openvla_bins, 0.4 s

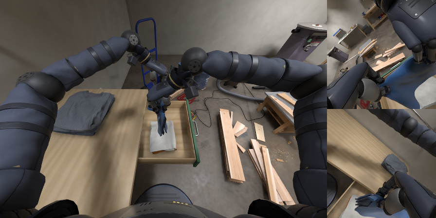R -19 11 439, 1 66 75, -100 0 0, 5, tips 8 29 124, 21 48 125, 5 51 127, -12 48 122, -28 49 109. L -20 -111 546, -1 66 75, -100 -1 -1, 1, tips 24 -36 125, 21 -54 127, 3 -50 124, -13 -47 122, -27 -49 109. Base. Head 0 49. Camera 1391, 0 -66 -75

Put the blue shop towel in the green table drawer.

127 144 147 128 128 129 0 128 128 128 128 128 128 128 128 128 128 128 128 128 128 128 127 144 147 128 129 129 1 128 128 128 128 128 128 128 128 128 128 128 128 128 128 128 128 128 128 128 128
